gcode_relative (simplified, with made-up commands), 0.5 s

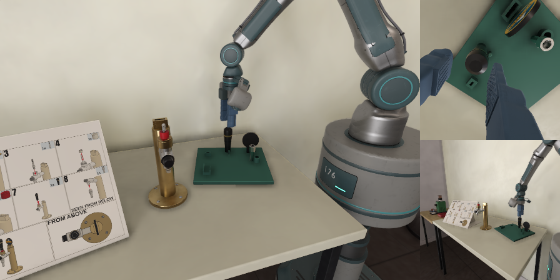R 435 -275 142, 1 0 -100, 0 100 0, 46. Base. Camera 823 519 497, -32 -84 -43, -93 36 -2

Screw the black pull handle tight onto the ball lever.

G91 G1 X1.0 Y0.5 Z-19.2
